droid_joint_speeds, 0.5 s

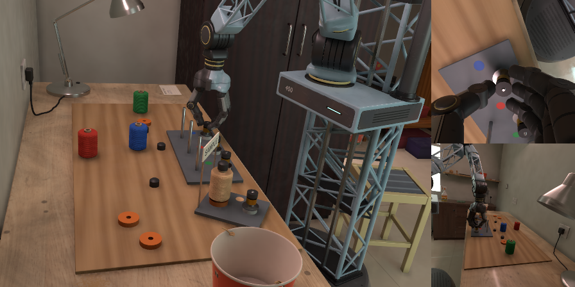R joints -36 46 -68 143 74 44 131, 420 -145 82, 1 0 -100, -73 68 0, 24, tips 0 -23 176, 30 17 177, 0 23 179, -30 16 177. Torso joints 526. Camera 1171 1010 623, -52 -75 -41, -85 52 11

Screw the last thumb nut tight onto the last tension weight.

[0.00, 0.00, 0.00, 0.00, 0.01, 0.00, 0.08, 0.78, 0.000, -0.013, 0.000, 0.000, 0.010, 0.000, 0.000, 0.009, 0.001, 0.000, 0.010, 0.001, 0.000]
